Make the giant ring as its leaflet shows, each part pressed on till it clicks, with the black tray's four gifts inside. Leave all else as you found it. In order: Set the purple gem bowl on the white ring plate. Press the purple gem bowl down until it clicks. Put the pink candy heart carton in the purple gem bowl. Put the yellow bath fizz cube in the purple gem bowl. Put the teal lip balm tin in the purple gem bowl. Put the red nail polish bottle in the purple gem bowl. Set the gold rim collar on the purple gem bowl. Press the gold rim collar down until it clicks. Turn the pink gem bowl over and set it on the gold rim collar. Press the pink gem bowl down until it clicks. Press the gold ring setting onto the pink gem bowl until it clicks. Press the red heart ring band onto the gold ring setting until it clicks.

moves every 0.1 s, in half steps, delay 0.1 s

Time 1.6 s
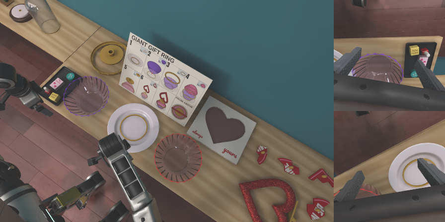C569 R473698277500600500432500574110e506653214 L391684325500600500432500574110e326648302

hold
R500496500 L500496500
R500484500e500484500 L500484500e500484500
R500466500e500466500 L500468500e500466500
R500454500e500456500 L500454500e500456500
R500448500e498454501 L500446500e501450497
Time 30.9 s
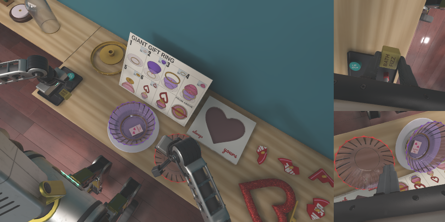C569 R514677278479597514419474553000e552644206 L408700344500600500442500419035e338653329

L603500468499520498500
L604500469499520498500
L606500468500520500500e603490550
L606500468500520500500
L604498469499520498500
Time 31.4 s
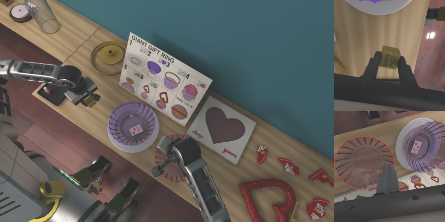C569 R515677278479597514419474553000e552644206 L437700335499600500427500431035e366652344

L604500469499520498500
L604500469500520500500
L606500468502522499500
L604502469501522497500
L600516470499520498500
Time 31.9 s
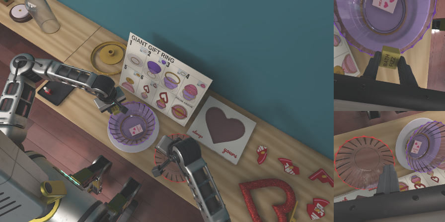C569 R515677278479597514419474553000e552644206 L466700326500600500415500447035e397651346

L590536473500518500500
L561568482502512499500
L528592493
L507592501
L500576500499500498500
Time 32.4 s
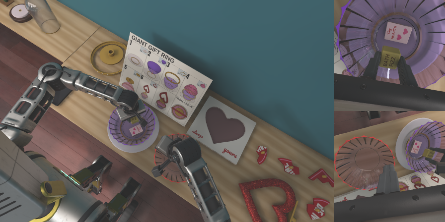C569 R514677278479597514419474553000e552644206 L480719322500600500411500455035e411660343

L500548500
L498526501
L498510501
L500504500500500500510
hold
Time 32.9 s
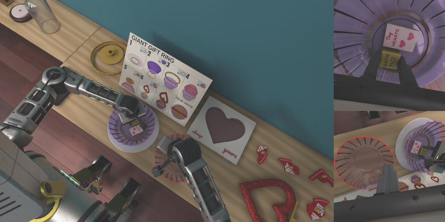C569 R514677278479597514419474553000e552644206 L480726322500600500411500455045e411664342

hold
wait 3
L500468500
L498432501
L491408505
L480404513500500500519
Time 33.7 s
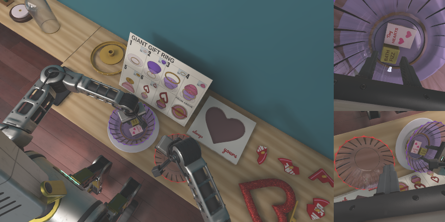C569 R515677278479597514419474553000e552644206 L480716322500600500411500455045e410658343

L456426532
L429458549e423474518
L413484558
L408498561
L409504562
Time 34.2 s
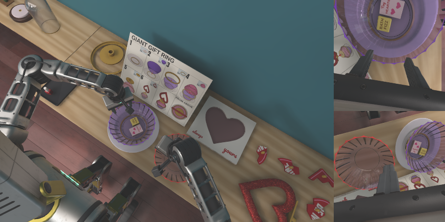C569 R514677278479597514419474553000e552644206 L463702333501600500411501455064e389653347

L411504561
L410504560
L409504562
L409506562
L409506562
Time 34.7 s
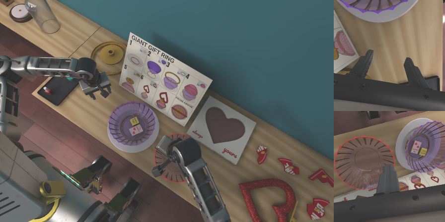C569 R514677278478597514419474553000e552644206 L438704350500600500411500455064e364654343

L411504561
L411504561
L409504562
L409504562
L409504562
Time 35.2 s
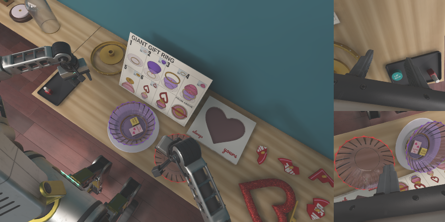C569 R515677278479597514419474553000e552644206 L413705367500600500411500455064e347655335

L412504560
L425502551
L444502538
L468502520
hold
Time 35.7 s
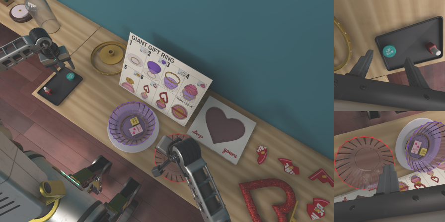C569 R514677278479597514419474553000e552644206 L393706381500600500411500455064e341655331

hold
hold
hold
L498522508
Re500502500 L494544515e504502503
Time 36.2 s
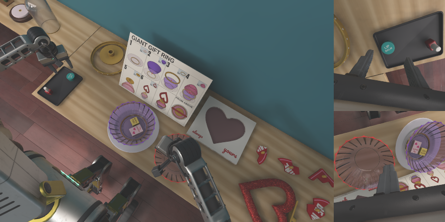C569 R514677278479597514419474553000e552644206 L393706381500600500411500455064e341656331

L494564515e505504504
L499570510
L497568504
L498556501
L500538500
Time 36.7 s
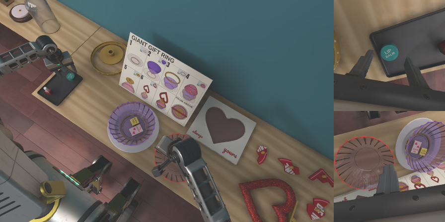C569 R515677278479597514419474553000e552644206 L392723384500600500411500455064e343658332

L500524500
L500512500
hold
hold
L502498499500500500475
